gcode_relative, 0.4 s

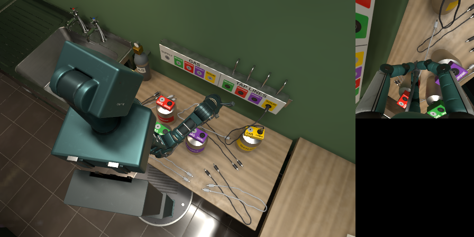R 378 -283 299, 25 -9 -96, -87 41 -26, 11, tips 0 -9 148, 12 7 149, -16 9 151. Base. Camera -132 -202 1293, 40 8 -91, 15 -99 -2

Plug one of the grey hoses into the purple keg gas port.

G91 G1 X0.0 Y0.0 Z3.4 A0.0 B0.0 C0.0 S22.3
